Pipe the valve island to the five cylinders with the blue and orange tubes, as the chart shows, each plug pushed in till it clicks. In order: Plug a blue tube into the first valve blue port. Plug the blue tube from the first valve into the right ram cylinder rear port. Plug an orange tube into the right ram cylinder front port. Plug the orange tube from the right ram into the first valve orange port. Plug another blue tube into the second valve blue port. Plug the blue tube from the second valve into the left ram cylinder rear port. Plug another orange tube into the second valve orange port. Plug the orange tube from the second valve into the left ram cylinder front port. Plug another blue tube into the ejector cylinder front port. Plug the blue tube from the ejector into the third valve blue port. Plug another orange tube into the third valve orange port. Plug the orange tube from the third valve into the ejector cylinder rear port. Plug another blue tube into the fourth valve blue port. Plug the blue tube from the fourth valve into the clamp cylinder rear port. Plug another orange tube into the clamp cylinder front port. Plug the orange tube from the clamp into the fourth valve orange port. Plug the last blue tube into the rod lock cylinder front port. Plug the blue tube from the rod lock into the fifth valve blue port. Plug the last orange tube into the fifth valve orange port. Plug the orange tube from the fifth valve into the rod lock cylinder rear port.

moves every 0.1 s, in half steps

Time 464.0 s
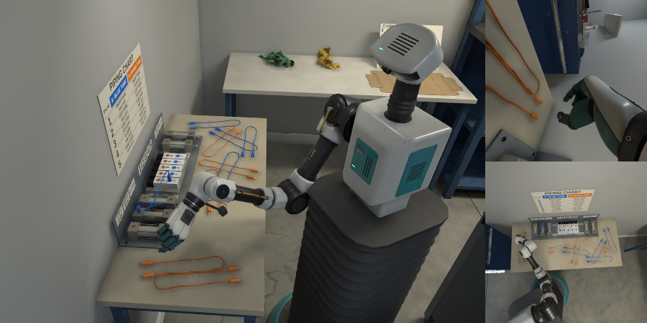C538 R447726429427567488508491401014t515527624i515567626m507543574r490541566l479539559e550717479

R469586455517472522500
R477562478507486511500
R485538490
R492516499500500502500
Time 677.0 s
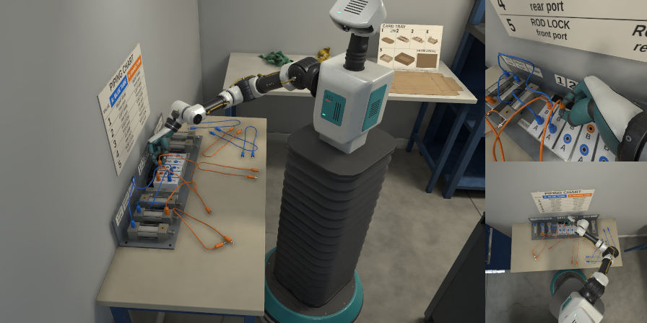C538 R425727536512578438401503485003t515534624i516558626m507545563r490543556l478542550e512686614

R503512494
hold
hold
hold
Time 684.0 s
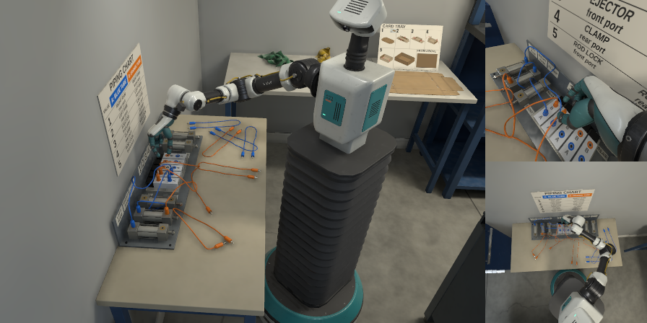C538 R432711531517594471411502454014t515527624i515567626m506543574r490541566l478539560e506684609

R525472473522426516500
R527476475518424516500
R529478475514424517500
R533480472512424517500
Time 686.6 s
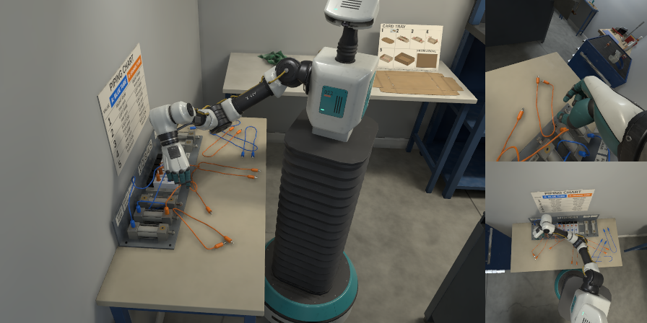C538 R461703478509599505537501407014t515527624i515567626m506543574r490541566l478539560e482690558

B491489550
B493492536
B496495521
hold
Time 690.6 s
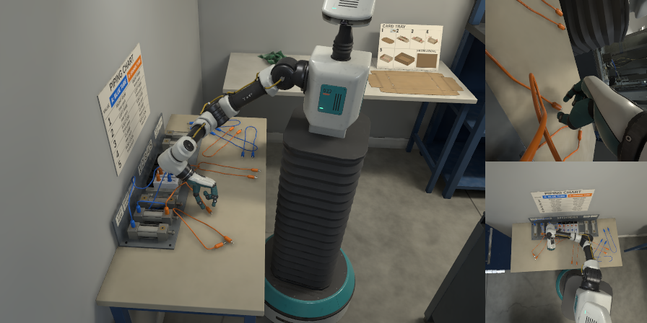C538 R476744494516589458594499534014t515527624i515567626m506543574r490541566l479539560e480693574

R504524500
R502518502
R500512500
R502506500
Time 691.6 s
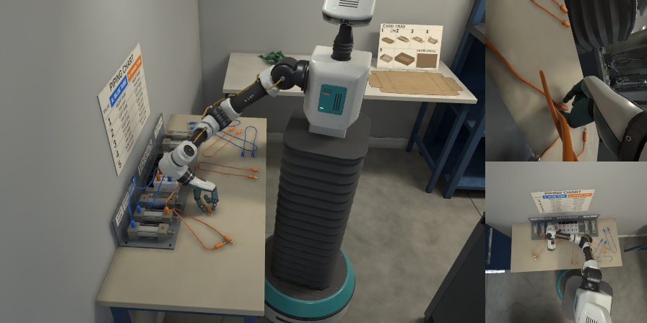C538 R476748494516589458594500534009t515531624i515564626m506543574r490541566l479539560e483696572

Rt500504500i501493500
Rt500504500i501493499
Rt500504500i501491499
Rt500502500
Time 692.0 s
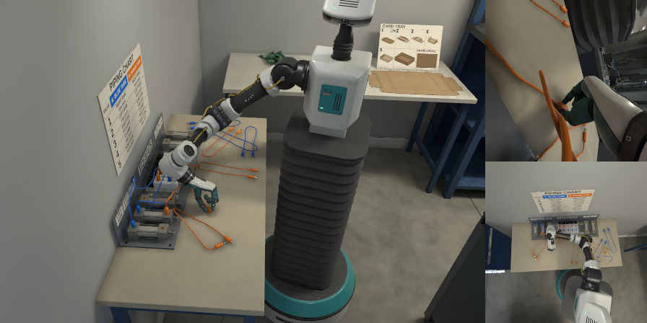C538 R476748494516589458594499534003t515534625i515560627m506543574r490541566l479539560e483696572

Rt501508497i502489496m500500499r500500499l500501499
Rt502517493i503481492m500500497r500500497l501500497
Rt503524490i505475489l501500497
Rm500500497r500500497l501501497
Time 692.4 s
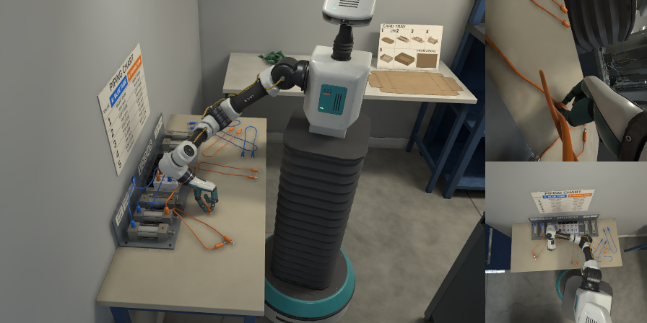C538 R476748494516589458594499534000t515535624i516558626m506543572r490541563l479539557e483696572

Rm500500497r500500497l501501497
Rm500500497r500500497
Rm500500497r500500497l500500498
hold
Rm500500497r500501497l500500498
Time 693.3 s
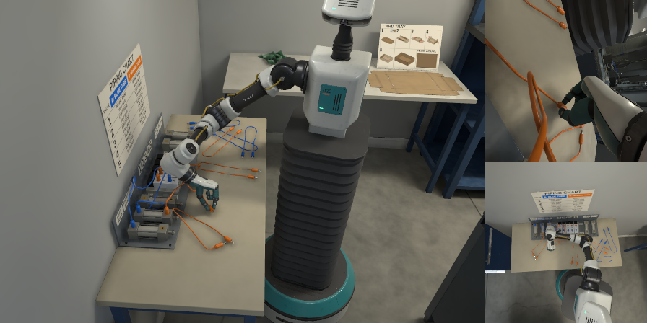C538 R479745494517589458593500536000t515535624i519558626m507544564r490542556l478541551e482695573

R563482491500486500500t501509497i501489496m500501498r500501499l500501499
R569488488500486500500r500501499
R569492488500486500500i501489496
R567496489500486500500t501510497
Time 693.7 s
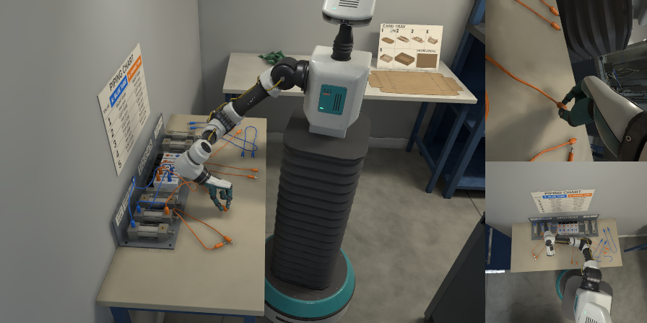C538 R493743492521589460589500545002t515535624i516558626m507545562r490543555l478542550e487701571

R567502491500484500500
R563508491502486500500
R551514492502490500500
R532518494500494500500
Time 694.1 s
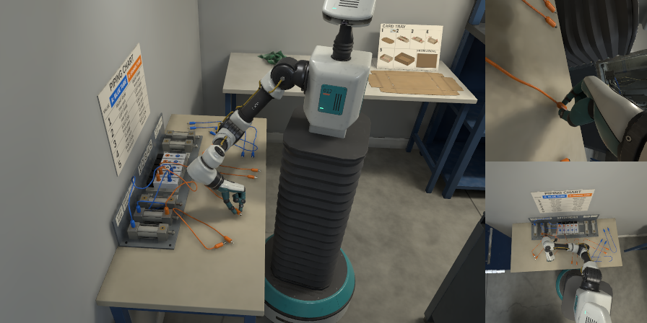C538 R504746490524589462585499552002t515534624i516558626m507545562r490543555l478542550e495709567

R514514498t501506499i501495499
Rt500501500i500500501
R502500500t500498500i500502500
Rt500495500i500503499
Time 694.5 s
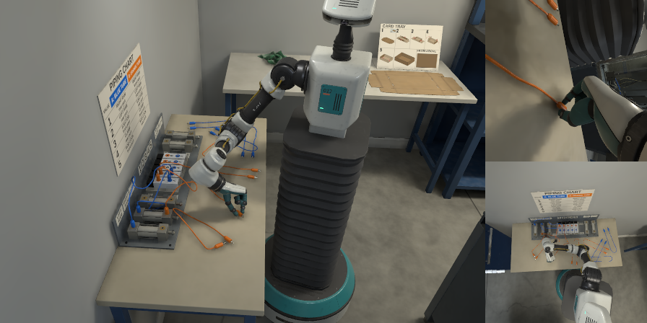C538 R505747490524589462585500553005t515533624i516560626m507545562r490543555l478542550e498711566

Rt500492500i499508499m500500502r500499502l500499501
Rt500494500m500499507r500498506l501498505
Rt500498500i499504500m500499505r500499505l500499504
Rm500499507r500499503l501498504
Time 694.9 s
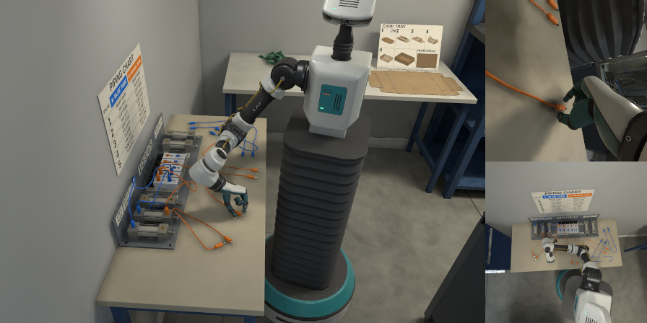C538 R505747490524589462585500553014t515527624i515567626m507544568r490541561l478540555e498711566

Rm500500505r500499505l501499504
Rm499500505l501499504
Rr500501503
Rm500500502r500500502
Rr500500501l500500501
hold
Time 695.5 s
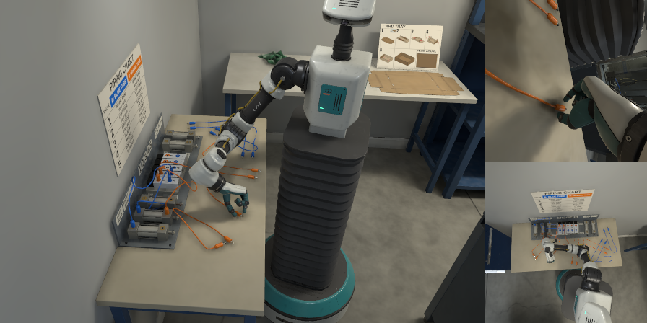C538 R505747490524589462585500553013t515527624i515567626m506543574r490540566l479539559e498711566

R500494502496496496500
R498490502489494491500
R494490503480490486500
R492490503476488481500
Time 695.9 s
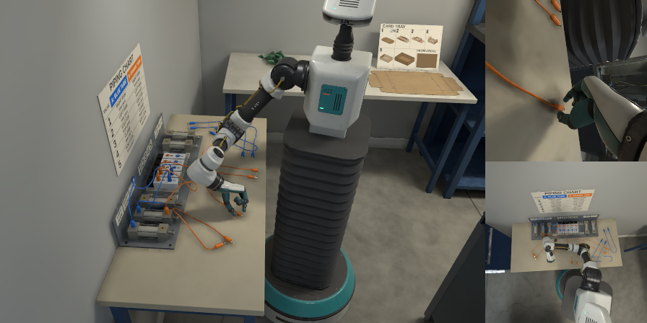C538 R504746490530585457583499556013t515527624i515567626m507543574r490540566l479539560e495709568

R492494503472486479500
R492496503472484479500
R494500505472484479500
R494500503474486481500
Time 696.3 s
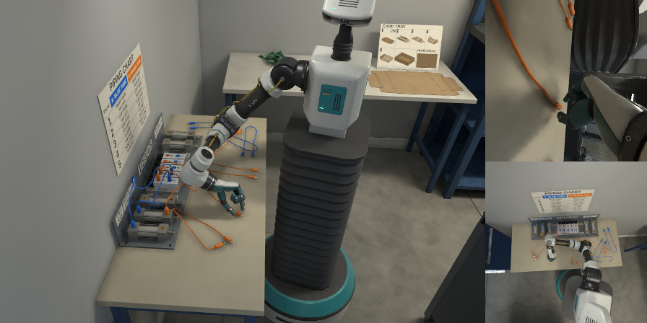C538 R503745490547570446576499565013t515527624i515567626m507543574r490540566l479539560e490704571

R496502502480490484500
R498502500487494489500
hold
R502500500
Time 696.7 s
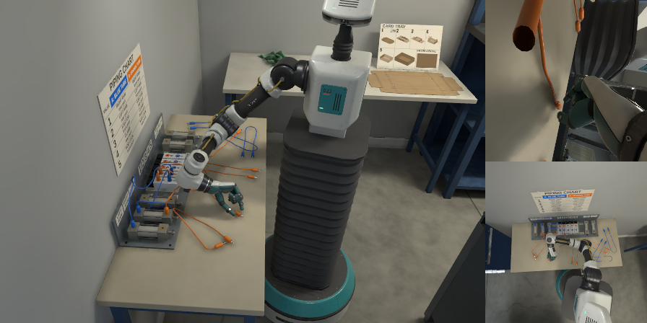C538 R503746490555560442573500569013t515527624i515567626m507543574r490540566l479539560e490704571

hold
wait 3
R502500500
R502504500500498500500
R502506500
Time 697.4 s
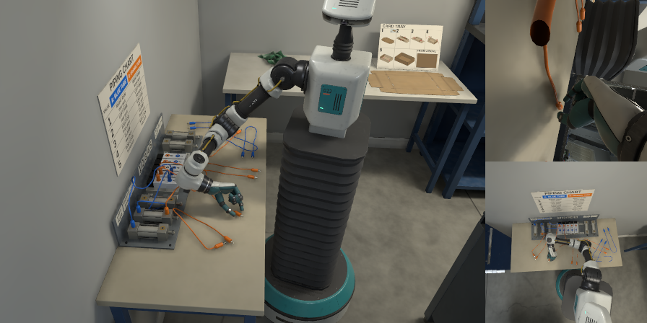C538 R503747490555560442572500569013t515527624i515567626m507543574r490540566l479539560e490704571

R502506500
R502504500
R502502500
R502504500
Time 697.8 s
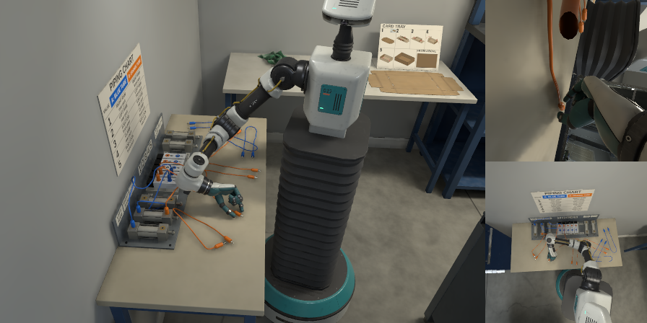C538 R503748490555560442572500569013t515527624i515567626m507543574r490540566l479539560e491705570

R502506500
R502504500
R502500500
Rt501499500
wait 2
R502496500
R502494500t501504501i501494500
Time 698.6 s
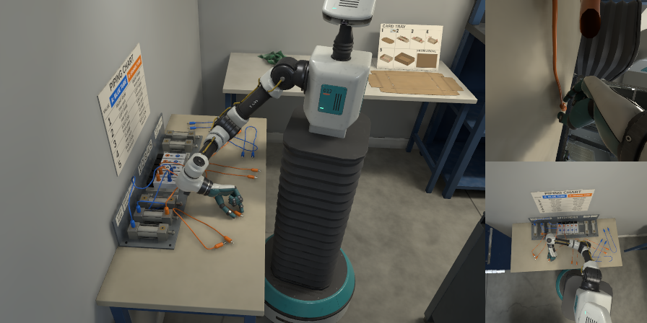C538 R503749490555560442572500569013t514527624i515567626m507543574r490540566l479539560e492706570

Rt501504500
Rt500505500i500494500
Rt500505500i501494500
Ri501494500
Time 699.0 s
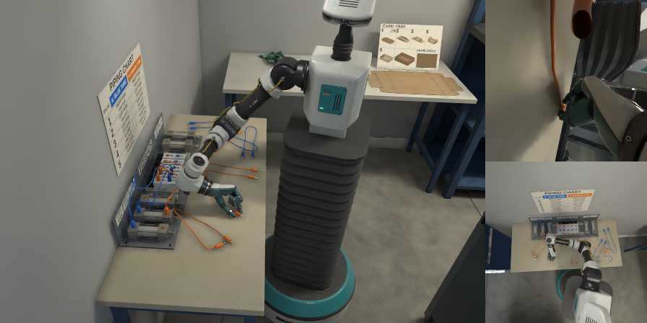C538 R503748490555560442572500569005t515532625i516560626m507543574r490540566l479539560e491706570

Ri500497500
Rt501509497i501490496m500500499r500500499l500501499
Rt502518493i503482492m500500497r500500497l501500498
Rt503524490i505476489l501500497
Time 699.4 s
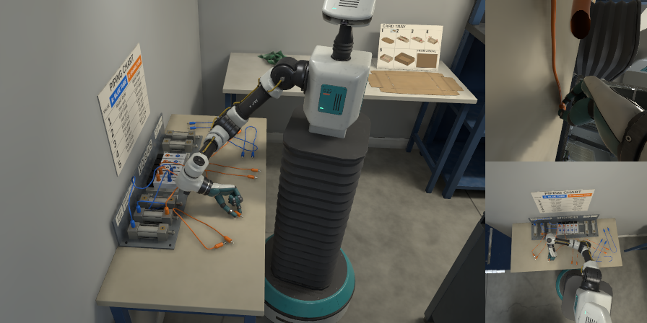C538 R503748490555560442572500569002t515533624i516557625m507543573r490540565l479539559e491706570

Ri504478490m500500497r500500497l501500497
Rt502520493i504480492m500500497r500500497
Rt501513496i502487495m500500497r500500497l500500498
Rt501511497i500488496m500500497r500500497l500500498
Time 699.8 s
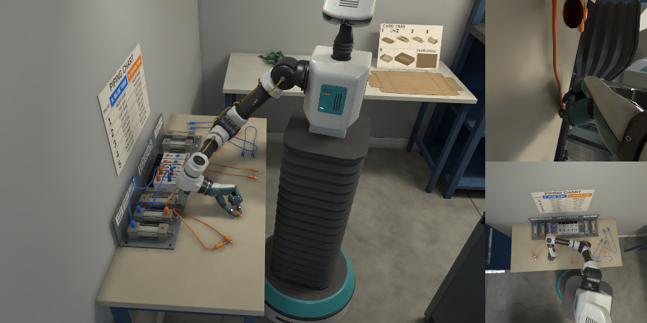C538 R503748490556560442572500569001t515534624i519557626m507543569r490540561l479539555e491705570

Rt502514495i499485494m500500497l500501498
Rt502511497i501489496m500500497r500501497l500501498
Rm500500497l500501498
Rm500500497l500501498
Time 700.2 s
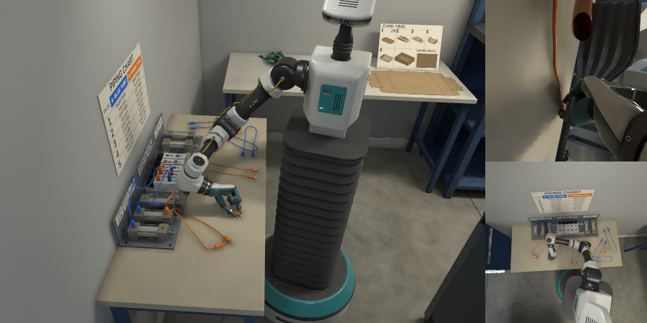C538 R503748490555560442572500569002t515534624i516557626m507544565r490541558l479540552e491706570

R502492500m500501498r499501499
R502482498
R504460496
R503436492m500501499r500501499l500501499
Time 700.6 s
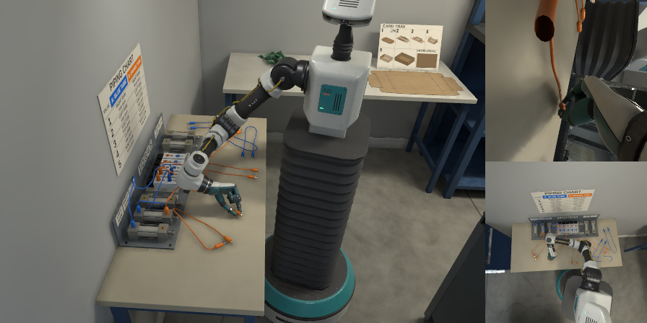C538 R503745490555560442572500569003t516534624i516557626m507545563r490542557l478541551e490704571

R499416490
R492406487502500502500
R486402483507504505500t501512496i501488496r500501500
R478400482513510513500t501515495i502486495
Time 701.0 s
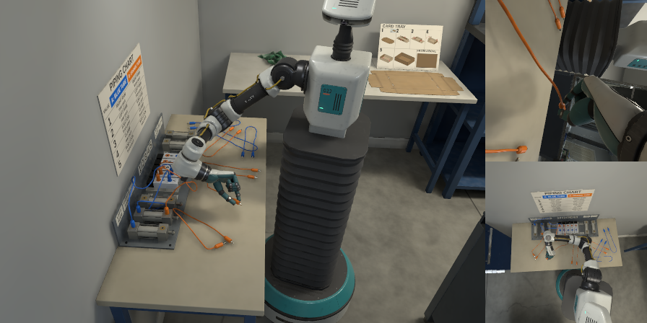C538 R501728488554562443573500568003t516534624i516557625m507545562r490542556l478542551e482696571

R472404481520524518500t501512496i502488496
R465412478529546523500t501510497i502489496
R463428476535562522500t501512496i502488495
R463444476536572518500t501514495i502485494
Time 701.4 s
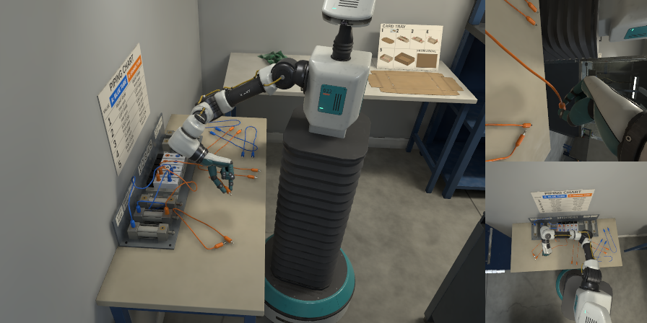C538 R493712484528579445589501546003t516534624i516557625m507545562r490543556l478542550e474684572

R461458474538576514500t501517494i503483493
R461468472539578510500t501514495i502486495
R460476470539578504500t501512496i502488496r500500499
R462480470536578500500
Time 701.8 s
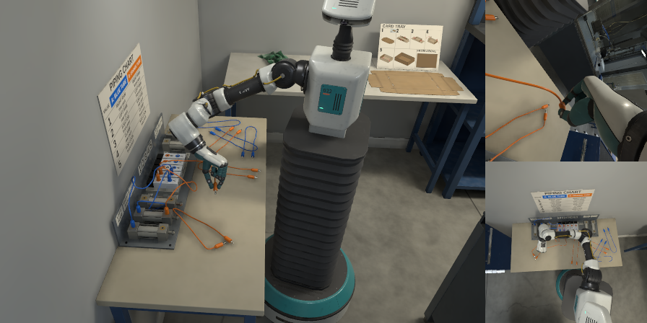C538 R484706479497593462600502496003t516534624i516558625m507545562r490543556l478542550e473682569

R461482472536578494500t501514496i503485495
R461484472535578490500t501516494i503483493
R459486474535578486500t501518493i503480492
R459486474532578482500t502521492i504479491
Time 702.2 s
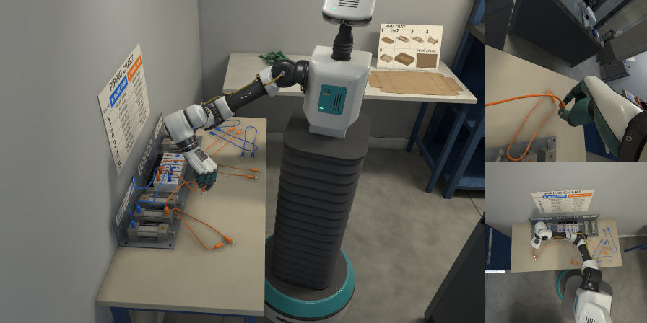C538 R475703474490599490584503446002t516534624i516557625m507545562r490543555l478542550e476688558

R457486475528578479500t502523491i504477490
R455488477523578475500
R453490479519578472500
R452492481517580470500i503477489
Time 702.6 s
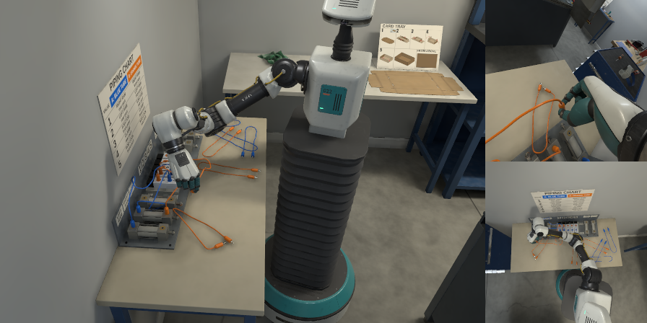C538 R466702470508599509545504411002t516534624i518557626m507545562r490543555l478542550e478688551

R450494481513580468500
R450500481506578467500
R448510484500578466500
R444520486498578466500
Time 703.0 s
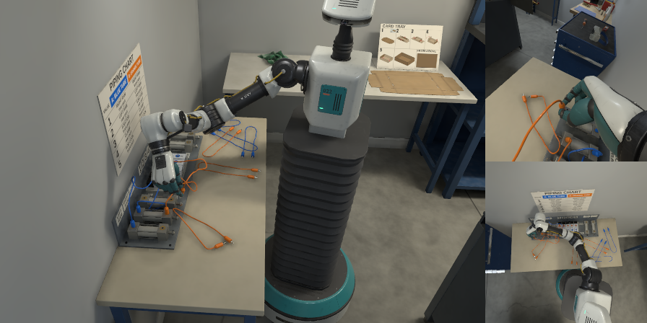C538 R456702466535594503493506400002t515534624i516557625m507545562r490543555l478542550e476686554

R442532488492578467500
R441546490489578469500
R447562492487566473500
R453576491490546481500
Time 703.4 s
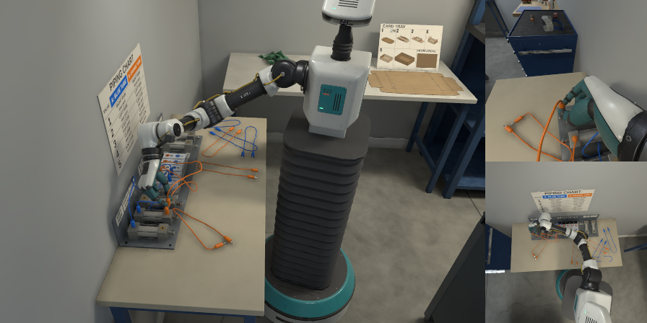C538 R445711463550583475446507416002t515534624i516557625m507545562r490543555l478542550e476687563

R467580492493524489500
R481574492496510496500
R491558495
R498538498
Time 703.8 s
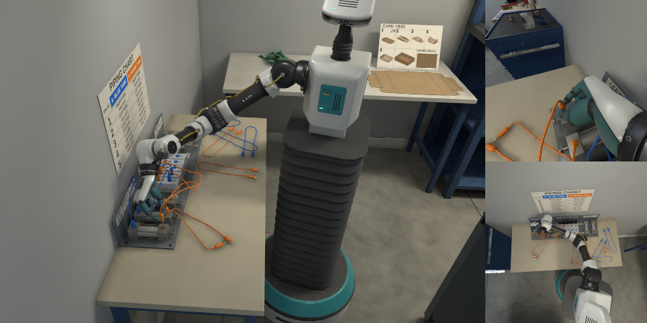C538 R439725461551579467438507422002t515534624i516557625m507545562r490543555l478542550e480693560

R500520502t503520493i503481492
Rt503513496i502488496
Rt502510497i501490497
hold
